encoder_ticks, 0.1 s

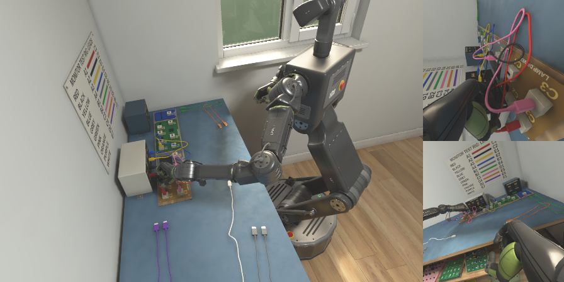R joints 7 36 -29 129 79 -58 29, 275 0 134, -49 72 -50, 82 57 0, 9, tips 18 30 106, 18 64 108, 7 43 74, -10 40 66, -21 39 59. L joints 127 121 -139 88 -72 18 76, 347 677 58, 45 63 -64, -81 58 0, 2, tips 17 -34 106, 20 -57 108, 7 -45 62, -10 -43 55, -22 -42 51. Torso joints 426. Base. Camera -378 1005 898, 56 -52 -65, -72 -68 -9
2122,2456,1722,3514,2946,1392,2376,9,18,30,106,18,64,108,7,43,74,-10,40,66,-21,39,59,3491,3419,465,3048,1227,2256,2909,2,17,-34,106,20,-57,108,7,-45,62,-10,-43,55,-22,-42,51,426,0,0,2048

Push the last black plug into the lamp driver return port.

2123,2456,1722,3514,2946,1391,2376,9,17,29,106,17,64,108,7,43,74,-10,40,66,-21,39,59,3444,3399,468,3063,1205,2205,2972,0,18,-41,103,20,-49,104,7,-45,63,-10,-43,56,-21,-42,51,426,0,0,2048
